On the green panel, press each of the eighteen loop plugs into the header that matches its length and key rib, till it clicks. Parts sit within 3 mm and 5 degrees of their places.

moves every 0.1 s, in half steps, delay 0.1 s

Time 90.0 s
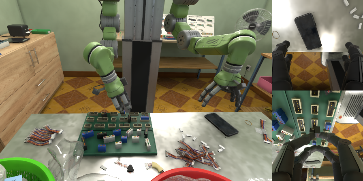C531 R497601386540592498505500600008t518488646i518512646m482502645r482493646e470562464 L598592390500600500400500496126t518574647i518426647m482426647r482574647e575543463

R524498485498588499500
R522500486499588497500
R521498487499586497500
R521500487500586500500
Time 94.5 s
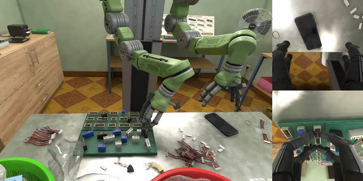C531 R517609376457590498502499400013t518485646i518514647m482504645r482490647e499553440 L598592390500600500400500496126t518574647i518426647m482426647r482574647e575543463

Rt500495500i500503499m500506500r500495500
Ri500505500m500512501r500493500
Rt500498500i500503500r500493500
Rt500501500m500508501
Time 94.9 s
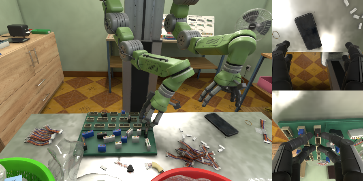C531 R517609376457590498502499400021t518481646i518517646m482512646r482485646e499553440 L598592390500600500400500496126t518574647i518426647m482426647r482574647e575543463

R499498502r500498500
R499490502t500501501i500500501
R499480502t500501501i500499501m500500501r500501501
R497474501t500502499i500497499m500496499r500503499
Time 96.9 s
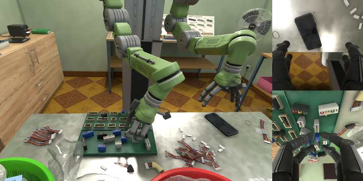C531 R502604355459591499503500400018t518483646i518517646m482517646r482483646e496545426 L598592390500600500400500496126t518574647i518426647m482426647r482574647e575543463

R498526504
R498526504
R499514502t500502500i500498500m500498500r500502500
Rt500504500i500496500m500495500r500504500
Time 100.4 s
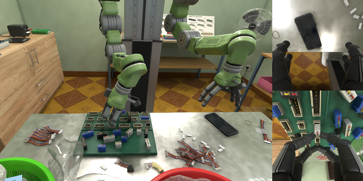C531 R477606374459591498503500400005t518490646i518511646m482504646r482495645e480561448 L598592390500600500400500496126t518574647i518426647m482426647r482574647e575543463

R498502504501504498500
R498506504
R499510502
R498516504
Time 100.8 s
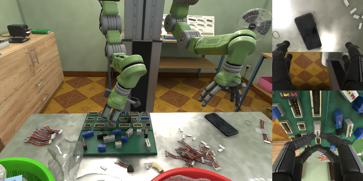C531 R477607374460592499502500400005t518490646i518511646m482504646r482495645e480561448 L598592390500600500400500496126t518574647i518426647m482426647r482574647e575543463

R498522504
R498526505
R498530505
R496528505
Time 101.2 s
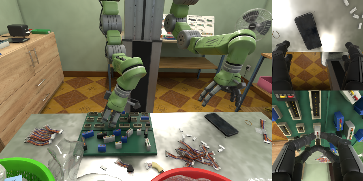C531 R477610374460592499502499400005t517490645i518511645m482504646r482495645e480562448 L598592391500600500400500496126t518574647i518426647m482426647r482574647e575543463

R496518505
R498506504
R498494504
R498492504
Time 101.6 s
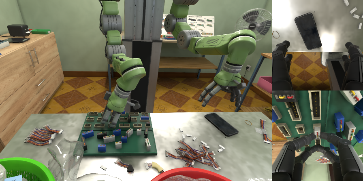C531 R477610374461592499502500400005t518490645i518511646m482504646r482495645e480562448 L598592390500600500400500496126t518574647i518426647m482426647r482574647e575543463

hold
hold
R501494503t500520489i500470483m500471481r500529482
Rt500507497i500489495m500489495r500511495
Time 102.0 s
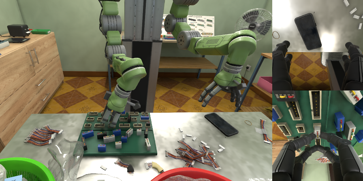C531 R477609374460592499502500400005t518490646i518511646m482504646r482494645e480562448 L598592390500600500400500496126t518574647i518426647m482426647r482574647e575543463

Rt500499500i500499500m500501500r500499500
Rt500499500i500501500
Rt500499499i500501499m500501499r500499499
Rt500499499i500501499m500501499r500499499
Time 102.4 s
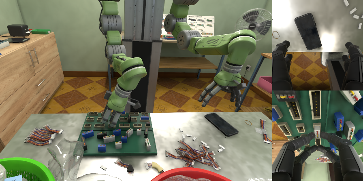C531 R477609374460592499502500400011t518487646i518514646m482506646r482492646e480562448 L598592390500600500400500496126t518574647i518426647m482426647r482574647e575543463

Rt500496500i500504500m500506500r500494500
Rt500495501i500505501m500509501r500492501
Rt500497501i500503500m500509501
Ri500500501
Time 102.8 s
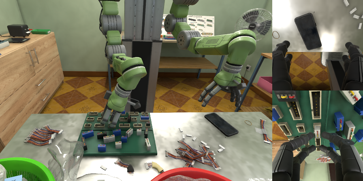C531 R477609374460592500502500400019t518483646i518518647m482514646r482485646e480562448 L598592390500600500400500496126t518574647i518426647m482426647r482574647e575543463

R499498502i500499500r500498500
R499490502
R500480496500498500500r500499500
R501474463499484502500
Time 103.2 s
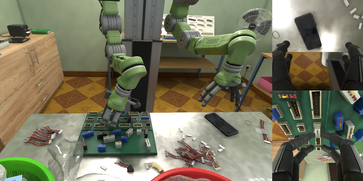C531 R477607374460592499502500400018t518483647i518517647m482517647r482483646e480561448 L598592390500600500400500496126t518574647i518426647m482426647r482574647e575543463

R505474430499470502500
R507484409500464500500
R508496412498464499500
R505500445498476499500
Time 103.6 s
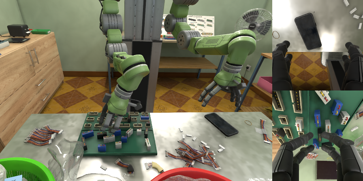C531 R479604357460591491525501403018t518483647i518517647m482517647r482483646e482556437 L598592390500600500400500496126t518574647i518426647m482426647r482574647e575543463

R502498481
hold
hold
R498512504
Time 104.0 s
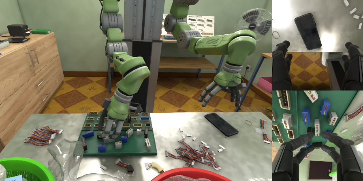C531 R479604354461591488529500404018t518483647i518517647m482517647r482483646e483556436 L598592390500600500400500496126t518574647i518426647m482426647r482574647e575543463

R499526502
R497526501
R499516502t500503500i500497500m500497500r500502500
Rt500505500i500495500m500495500r500504500
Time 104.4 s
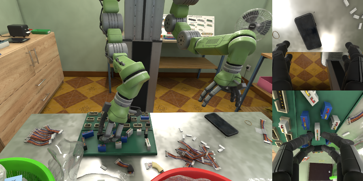C531 R479608354461591488529500404018t518483647i518517647m482517647r482483646e483556436 L598592390500600500400500496126t518574647i518426647m482426647r482574647e575543463

Rt500505500i500495500m500495500r500504500
R499498502t500505500i500495500m500495500r500504500
Rt501500500i500499500m500495500r500504500
Rm500495500r500504501
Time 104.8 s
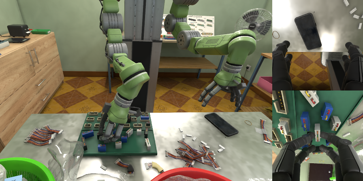C531 R479609355461591488529500404009t518488647i518513647m482511647r482488646e483557436 L598592390500600500400500496126t518574647i518426647m482426647r482574647e575543463

Rm500495500r500505500
Rm500495500r500505500
Rt500505498i500492497m500493497r500507497
Rt499516493i500477489m500479488r500521489
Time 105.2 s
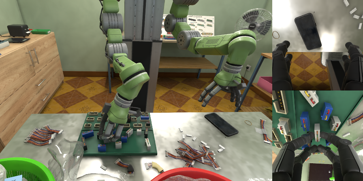C531 R479609354461591488529500404009t519487647i518512647m482506647r482492647e482557436 L598592390500600500400500496126t518574647i518426647m482426647r482574647e575543463

Rt499526486i500465478m500467476r500533477
Rt500528483i500462474m500464473r500536473
R499496502r500536474
R499484502t500527484
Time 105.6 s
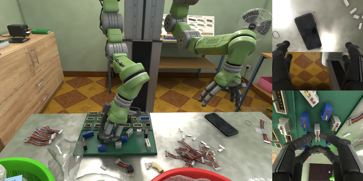C531 R479609355461591488529500404005t518490646i518511646m482504645r482494645e482557436 L598592390500600500400500496126t518574647i518426647m482426647r482574647e575543463

R499470502
R501460507500490500500
R505458513500476500500
R514474522500452500500
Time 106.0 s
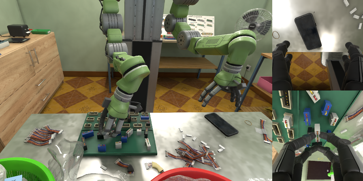C531 R479603355462591486534500406005t518490646i518511646m482504645r482494645e482556437 L598592390500600500400500496126t518574647i518426647m482426647r482574647e575543463

R522490529500430500500
R523500537500420500500
R523500537499418502500
R526500536499418502500
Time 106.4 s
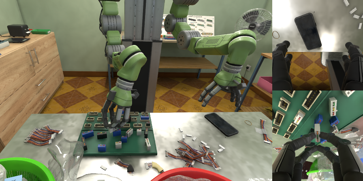C531 R485600362475591467580500439005t518490646i518511646m482504645r482494645e478564453 L598592390500600500400500496126t518574647i518426647m482426647r482574647e575543463

R526500536500420500500
R527500538500420500500
R527498538500418500500e479504552 Le501502498
R526500540500418500500
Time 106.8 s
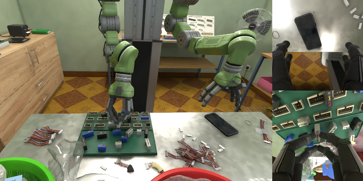C531 R492600369497591459600500494005t518490646i518511646m482504645r482494645e474567466 L598592390500600500400500496126t518574647i518426647m482426647r482574647e575543463

R525500542500418500500
R527500543500418500500
R527498543500418500500
R527500543500418500500
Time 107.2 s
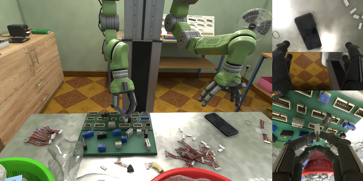C531 R498600378521591464586501551005t518490646i518511646m482504645r482494645e471567472 L598592390500600500400500496126t518574647i518426647m482426647r482574647e575543463

R526500544501418498500
R524500545503418499500
R524502545500418500500
R524514545500418500500
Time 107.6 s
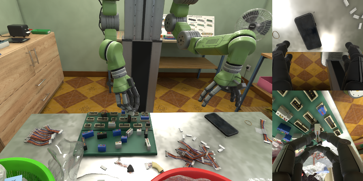C531 R504601387537591482543500590005t518490646i518511646m482504645r482494645e471566472 L598592390500600500400500496126t518574647i518426647m482426647r482574647e575543463

R522524545500420500500i499461475
R516524533500438500500i499461475
R510518522500462500500i499461474
R503510512500482500500i499461474
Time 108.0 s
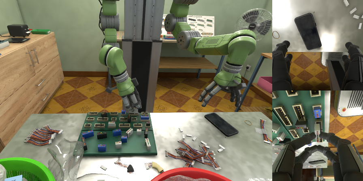C531 R507605395541591500500500600005t518490646i518511646m482504645r482494645e471565470 L598592390500600500400500496126t518574647i518426647m482426647r482574647e575543463

Ri499461474
Ri499461474
Ri499461474
Ri499461474
R500500500503500499500i498461474
